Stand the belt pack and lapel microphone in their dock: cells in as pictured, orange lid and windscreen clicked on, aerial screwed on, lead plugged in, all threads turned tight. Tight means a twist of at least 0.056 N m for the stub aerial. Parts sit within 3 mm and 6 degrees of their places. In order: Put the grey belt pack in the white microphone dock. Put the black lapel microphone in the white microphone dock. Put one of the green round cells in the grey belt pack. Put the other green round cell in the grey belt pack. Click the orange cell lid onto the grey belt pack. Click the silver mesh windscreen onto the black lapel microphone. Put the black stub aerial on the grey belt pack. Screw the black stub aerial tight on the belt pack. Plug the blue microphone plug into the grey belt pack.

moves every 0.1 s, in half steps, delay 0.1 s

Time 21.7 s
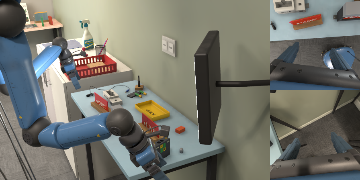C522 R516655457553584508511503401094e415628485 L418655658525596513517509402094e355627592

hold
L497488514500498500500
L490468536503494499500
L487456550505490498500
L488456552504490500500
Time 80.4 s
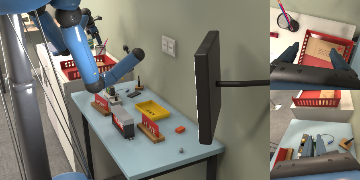C522 R467663723448557564576495565013e442646631 L425643837522590537549522416094e385631752

R463502485523502526500
R464502483525502525500
R464502483525502525500
R464506483524502524500
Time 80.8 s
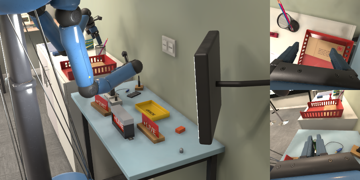C522 R459663720441534573577498563013e434648623 L425643837522590537549522416094e385631752

R475518487517500518500
R487526491510500510500
R493518496504500505500
hold
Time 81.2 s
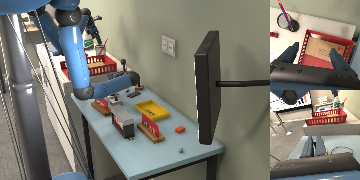C522 R453667717438515577578500562013e430649619 L425643837522590537549522416094e385631752

R500502500
hold
hold
R498504499
R497508501
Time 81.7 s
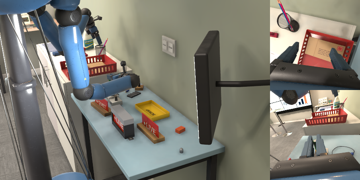C522 R453668717438515577578500563013e430649619 L425643837522590537549522416094e385631752

R499508502
R500508500
R500508500
R500508500
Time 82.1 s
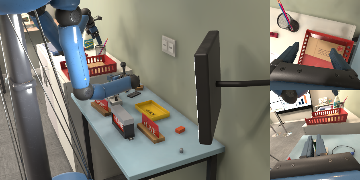C522 R453670717438515577578500563013e430649619 L425643837522590537549522416094e385631752

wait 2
R500500500
hold
R500502500
R501510498
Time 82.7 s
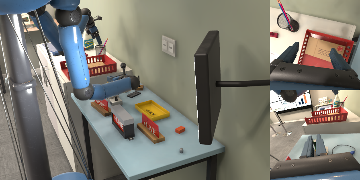C522 R453671717438515577578500563013e430649619 L425643837522590537549522416094e385631752

R499520497
R498524499
R500526500
R500526500
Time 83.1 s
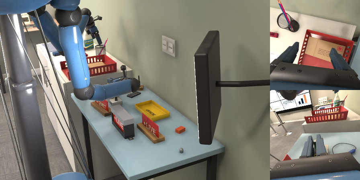C522 R453675717438514577578500563013e431649620 L425643837522590537549522416094e385631752

R500524500500500500510
R500514500500500500507
hold
hold
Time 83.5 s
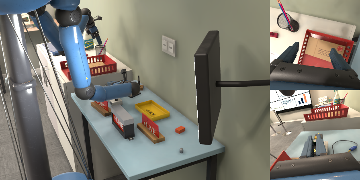C522 R453680717438514577578500563013e432649621 L425643837522590537549522416094e385631752

hold
hold
hold
hold
R513486484
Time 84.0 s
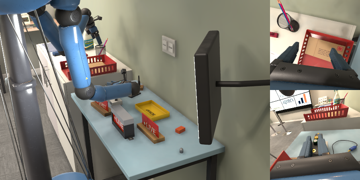C522 R453680717438514577578500563020e432649621 L425643837522590537549522416094e385631752

R528472465498502499523
R544476447492510498500
R557486435484516496500
R564494427480522496500
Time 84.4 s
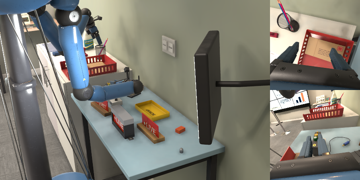C522 R460675708442519579581502559020e430649618 L425643837522590537549522416094e385631752

R570498424477526497500
R570502424474528498500
R570502424475528496500
R568504423477528497500
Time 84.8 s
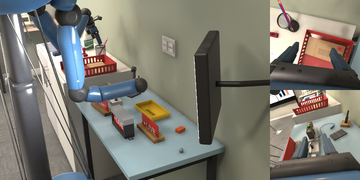C522 R475675692459535584591509541043e425649615 L425643837522590537549522416094e385631752

R568506423478528499500
R567508425478530499500
R569510426478530499500
R567512425478530499500
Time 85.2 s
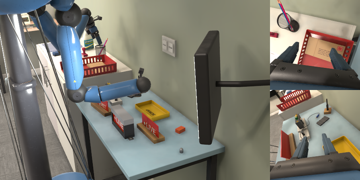C522 R490676675478549584598513518043e424649614 L425643837522590537549522416094e385631752

R567512425478530499500
R566514427478530499500
R566516427479532500500
R565518426481532501500
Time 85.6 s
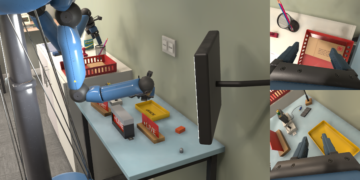C522 R506680657499564577599514490043e427649615 L425643837522590537549522416094e385631752

R565520424481532501500
R565522426479532500500
R563522425479532500500
R562524426481532501500
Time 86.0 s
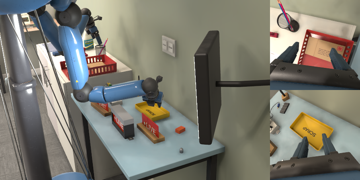C522 R519684642514573567594512468043e431649614 L425643837522590537549522416094e385631752

R562526426483534502500
R562526426484534500500
R560526425482532500500
R558526425481532501500
